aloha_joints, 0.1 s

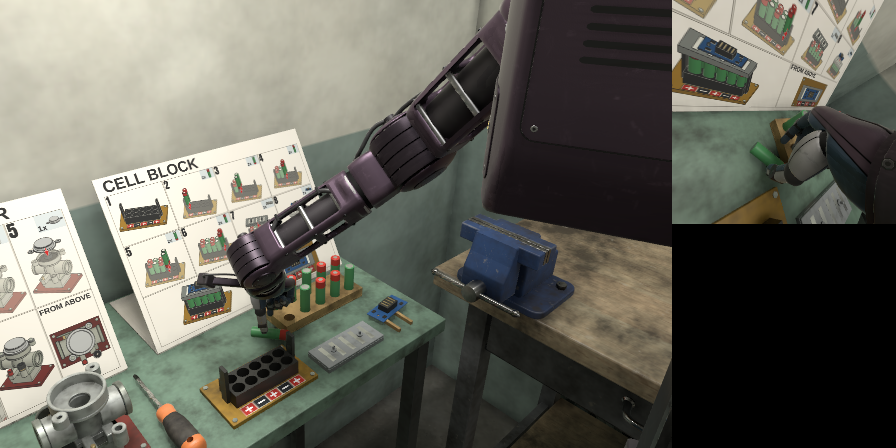R joints 37 23 -74 53 16 -73 124, 476 -246 839, 0 0 -100, 29 -96 0, 20, tips 12 16 104, 12 62 105, 5 37 62, -8 34 55, -18 33 50. Torso joints 899. Camera 79 393 1415, 35 -81 -47, -92 -40 2
[0.639, 0.395, -1.294, 0.920, 0.274, -1.279, 2.167, 0.25, 0.012, 0.016, 0.104, 0.012, 0.062, 0.105, 0.005, 0.037, 0.062, -0.008, 0.034, 0.055, -0.018, 0.033, 0.050, 0.899]

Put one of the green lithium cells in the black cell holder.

[0.638, 0.351, -1.295, 0.827, 0.262, -1.222, 2.167, 0.17, 0.012, 0.021, 0.104, 0.012, 0.058, 0.105, 0.005, 0.037, 0.062, -0.008, 0.034, 0.055, -0.018, 0.033, 0.050, 0.899]
